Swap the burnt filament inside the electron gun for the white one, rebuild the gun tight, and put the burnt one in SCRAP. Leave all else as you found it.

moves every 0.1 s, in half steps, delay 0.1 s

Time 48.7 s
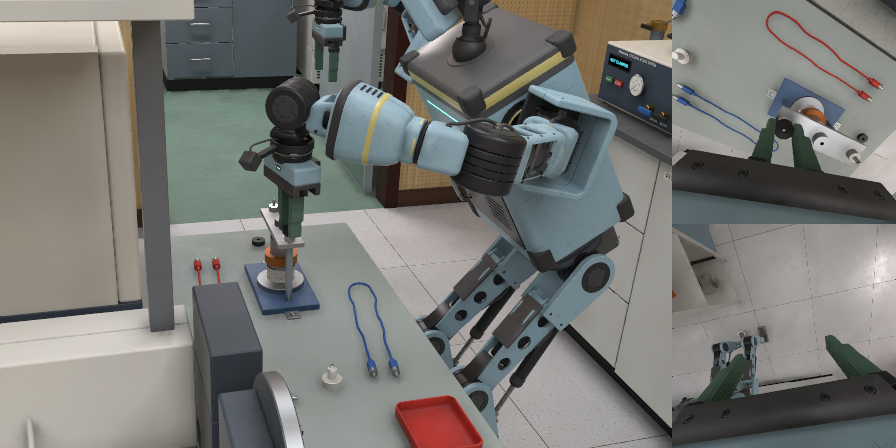C525 R497628752500600501470499595110e552586805 L487645553500600500439500580023e562603539

L501500503502380501500
L501500503502380501500
L501500503502380501500e502490501
L501500503502378501500
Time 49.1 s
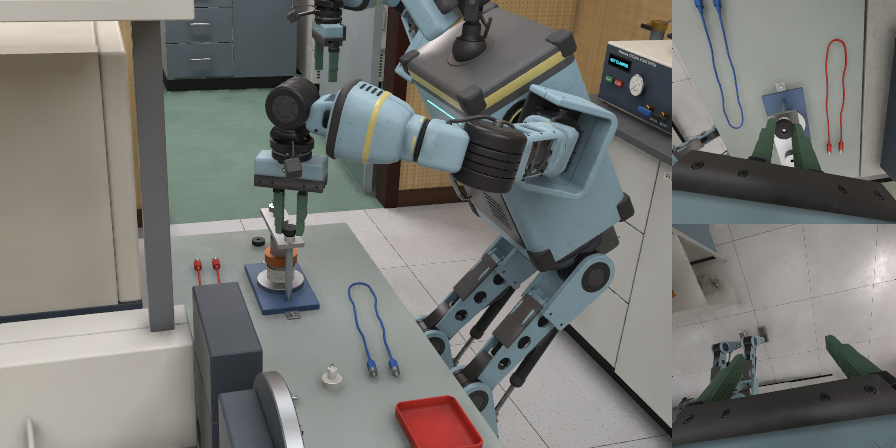C525 R497628752500600501470499595110e552585805 L487645553500600500400500503023e562602540

L501500503502378501500
L501500503502380501500
L501500503502380501500
L501500503502380501500e504490500
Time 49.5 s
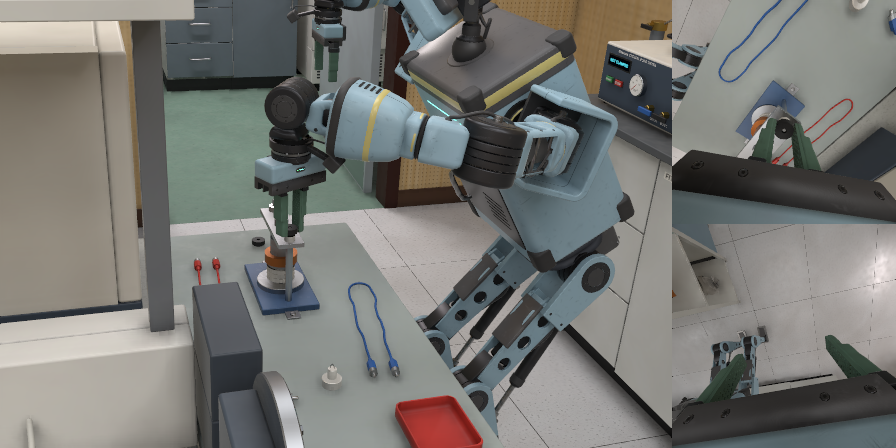C525 R497628752500600501470499595110e552586805 L487645553500600500434500425023e562601540

L501500503502380501500
L501500503500380500500
L501500503500380500500
L501500503502380501500e503486502
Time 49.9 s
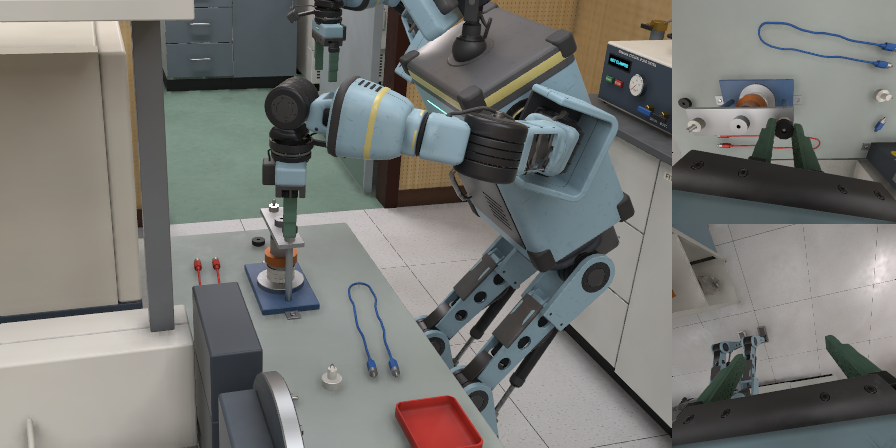C525 R497628752500600501470499595110e552585805 L487645553500600500517500401023e562599540

L501500503500380500500
L501500503500378500500
L501500503500378500500
L501500503500378500500
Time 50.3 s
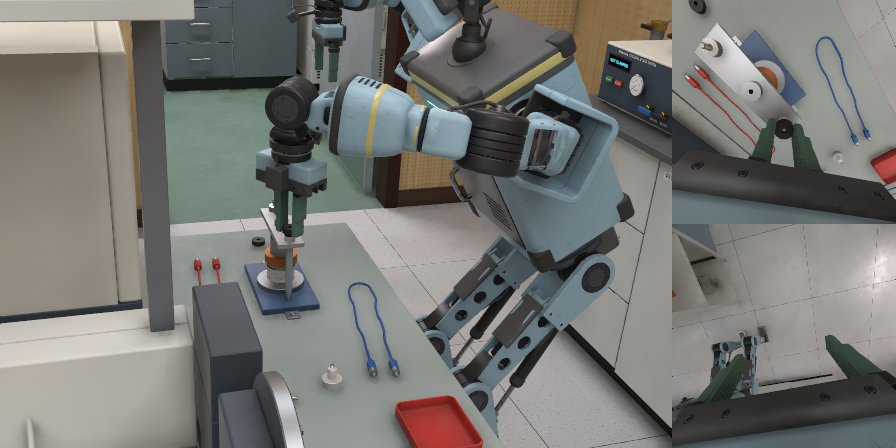C525 R497628752500600501470499595110e552586805 L487645553500600500587500450023e563597541

L501500503500380500500
L500500504502380501500e501488503
L500500504502378501500
L500500504502378501500
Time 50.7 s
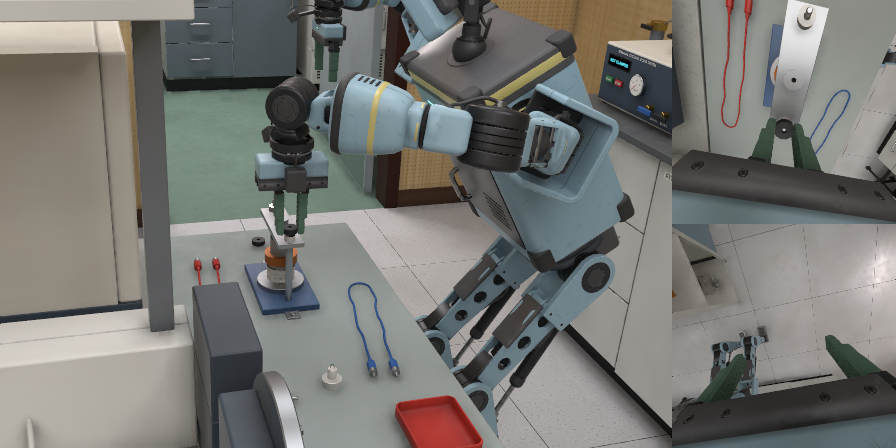C525 R497628752500600501470499595110e552586805 L487645553500600500593500536023e563596541

L500500504502386501510
L500500504502428501500
L500500504502480501500
L500498500499542502500e503496499
